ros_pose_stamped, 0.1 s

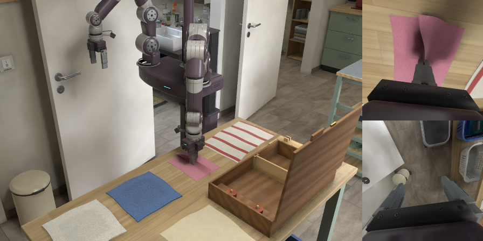R 327 -251 334, 0 0 -100, 0 100 0, 94. L 267 369 17, 1 1 -100, -100 4 -1, 2. Base. Camera 1235 1313 953, -61 -64 -47, -73 69 0
right_pose: {position: {x: 0.3273, y: -0.2513, z: 0.3342}, orientation: {x: 0.000, y: -1.000, z: 0.000, w: 0.001}}
right_gripper: {position: 0.0940}
left_pose: {position: {x: 0.2667, y: 0.3693, z: 0.0173}, orientation: {x: -0.691, y: 0.723, z: 0.000, w: 0.004}}
left_gripper: {position: 0.0024}
base: {forward: 0.0000, left: 0.0000, turn_left: 0.000}

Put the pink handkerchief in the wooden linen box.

right_pose: {position: {x: 0.3272, y: -0.2515, z: 0.3344}, orientation: {x: 0.000, y: -1.000, z: 0.000, w: 0.001}}
left_pose: {position: {x: 0.2667, y: 0.3693, z: 0.0312}, orientation: {x: -0.691, y: 0.723, z: -0.001, w: 0.004}}
left_gripper: {position: 0.0021}
base: {forward: -0.0001, left: 0.0000, turn_left: 0.000}
